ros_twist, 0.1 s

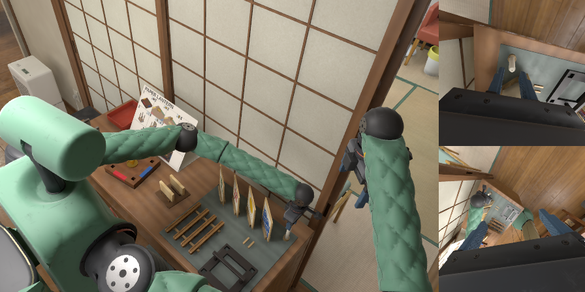R 618 -481 680, 0 0 -100, -67 -75 0, 110. L 764 -309 128, 0 1 -100, -100 0 0, 32. Camera -52 -600 1392, 53 46 -71, 69 -73 4

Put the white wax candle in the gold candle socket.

right_twist: {linear: {x: 0.000, y: 0.000, z: 0.000}, angular: {x: 0.00, y: 0.00, z: 0.00}}
right_gripper: {position: 0.110}
left_twist: {linear: {x: 0.001, y: 0.004, z: -0.018}, angular: {x: -0.02, y: -0.03, z: 0.00}}
left_gripper: {position: 0.032}
